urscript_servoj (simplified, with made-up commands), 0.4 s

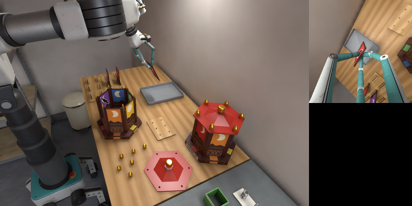R joints 101 30 -104 91 -105 71 68, 652 -67 232, 44 -3 -90, -90 5 -44, 2, tips 0 -9 199, 5 4 200, -5 4 199. Torso joints 443. Camera 254 -837 674, 38 68 -63, 88 -48 1
servoj([1.7658, 0.5234, -1.8127, 1.5819, -1.8362, 1.2353, 1.1900])
rq_move(253)
set_thumb([0.000, -0.009, 0.199])
set_index([0.005, 0.004, 0.200])
set_middle([-0.005, 0.004, 0.199])
set_torso([0.443])

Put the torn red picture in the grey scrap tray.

servoj([1.6293, 0.3323, -1.8388, 1.2839, -2.0437, 1.0777, 1.2409])
rq_move(255)
set_thumb([0.000, -0.003, 0.197])
set_index([-0.002, -0.001, 0.197])
set_middle([0.002, 0.000, 0.197])
